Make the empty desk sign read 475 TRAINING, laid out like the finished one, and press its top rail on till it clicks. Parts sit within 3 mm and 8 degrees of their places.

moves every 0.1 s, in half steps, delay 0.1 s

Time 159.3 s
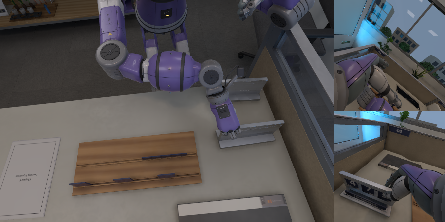C562 R547653313534594505512501401010t515534625i524560626m506560626r490541566e453608352 L523556346426534442437493577096t515512623i521394624m504394625r487393622e588598389

Rt501511497r500500497
R500502497m500497499r500500497
Rr500500497
Rt501508498i499495499r500500497
R500500497r500500497
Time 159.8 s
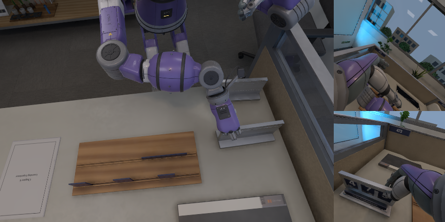C562 R547654313534594505512501401009t515537624i524560625m506561625r490541562e453608352 L523556346426534442437493577096t515512623i521394624m504394625r487393622e588598389

R501502496
R501504499r500501497
R500504500
R500506500
R500506500t501509497r500501498
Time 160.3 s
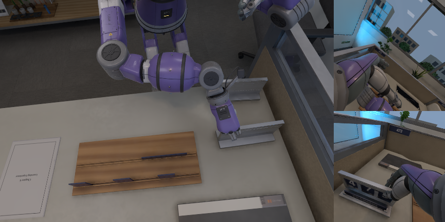C562 R547654313534594505512501401009t515536625i523560625m506560625r490542557e453608352 L523556346426534442437493577096t515512623i521394624m504394625r487393622e588598389

R500506500
R500504500
hold
R500502500
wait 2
R499500499t500505498i500498499m500498499
Rt500501500i500499500m500499500
R499498499t500499500i500501500m500501500
R499496499t500499500i500502500m500502500
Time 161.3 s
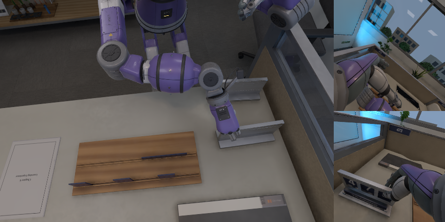C562 R547655313534594505512501401010t515535625i524560626m507561625r490542556e453609352 L523556346426534442437493577096t515512623i521394624m504394625r487393622e588598389

R499496501t500498500i500503500m500503500
R501492501t500498500i500503500m500503500
R507478501t500496500r500500501
R513464504500500503500r500499505e515474498
R529468510498500511500i500501500e543466501
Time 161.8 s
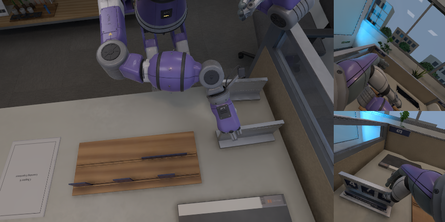C562 R548652313534594505512501401018t515531625i523564626m507564625r490542556e454608352 L523556346426534442437493577096t515512623i521394624m504394625r487393622e588598389

R542484514498500520500r500499505
R550496519497500524500r500499505
R550500519497500524500r500499505
R550500519497500524500
R546502518497500524500
